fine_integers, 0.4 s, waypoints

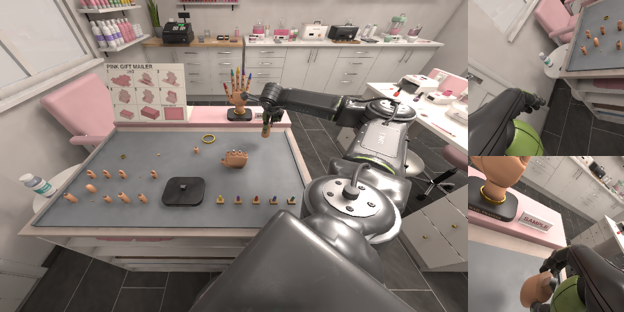R 402 -581 121, -1 0 -100, 36 -93 0, 41, tips 15 17 124, 24 74 125, 5 73 125, -10 43 56, -22 41 51. L 388 375 215, 0 0 -100, -100 0 0, 96, tips 15 12 123, 21 -106 124, 4 -106 125, -13 -107 122, -28 -104 102. Base. Head -44 46. Camera 79 -57 544, 50 -48 -72, -69 -72 0
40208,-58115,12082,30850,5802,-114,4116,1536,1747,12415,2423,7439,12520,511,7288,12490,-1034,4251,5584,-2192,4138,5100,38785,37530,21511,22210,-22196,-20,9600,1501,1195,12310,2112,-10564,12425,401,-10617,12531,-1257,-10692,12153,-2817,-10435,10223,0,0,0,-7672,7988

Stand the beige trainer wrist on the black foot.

40761,-51280,14334,29645,10579,-58,2640,1829,5242,11320,2180,5527,12031,533,5626,11917,-1064,4271,5569,-2142,4111,5135,38773,37523,21520,22212,-22197,-2,9600,1501,1194,12310,2112,-10562,12425,401,-10616,12531,-1257,-10692,12153,-2817,-10435,10224,-5,9,-1,-7670,7988
